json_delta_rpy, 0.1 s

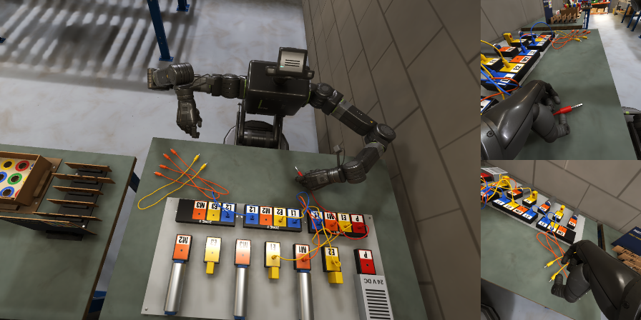R 421 -320 985, 0 26 -97, 100 0 0, 12, tips 18 27 106, 17 66 108, 7 43 74, -10 40 66, -21 39 59. L 499 137 834, -44 -26 -86, -51 86 0, 12, tips 17 -28 106, 17 -66 108, 6 -43 74, -10 -40 66, -21 -39 59. Base. Camera 943 -182 1742, -48 4 -88, -7 99 8

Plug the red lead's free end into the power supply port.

{"left": {"position": {"x": -0.3, "y": 0.2, "z": -3.3}}}
